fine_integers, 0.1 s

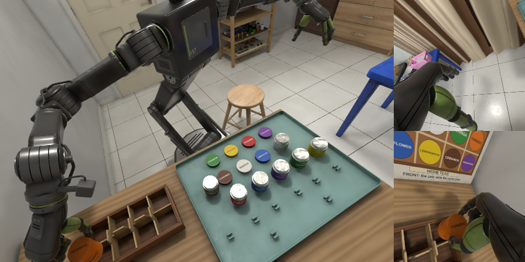R 289 -721 136, 0 1 -100, 40 -92 0, 28, tips 14 17 124, 14 77 125, 6 45 63, -10 43 56, -22 41 51. L 436 279 209, 0 0 -100, -100 0 0, 96, tips 15 12 123, 21 -106 124, 4 -106 125, -13 -107 122, -28 -104 102. Base. Camera 607 -566 570, -52 45 -73, 77 62 -17
28910,-72067,13577,-30693,-6406,-90,2826,1357,1745,12403,1446,7686,12514,609,4456,6298,-1009,4329,5572,-2183,4138,5085,43643,27911,20927,22212,-22210,-25,9600,1509,1199,12309,2108,-10565,12424,400,-10619,12530,-1252,-10690,12154,-2812,-10437,10222,0,0,0

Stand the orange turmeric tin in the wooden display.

28911,-72065,13069,-30697,-6413,-78,1295,1525,3841,11957,1733,5517,12031,611,4464,6300,-1022,4357,5549,-2112,4052,5153,43633,27902,20931,22210,-22207,-23,9600,1509,1199,12309,2108,-10565,12424,400,-10619,12530,-1252,-10690,12154,-2812,-10437,10222,2,5,0
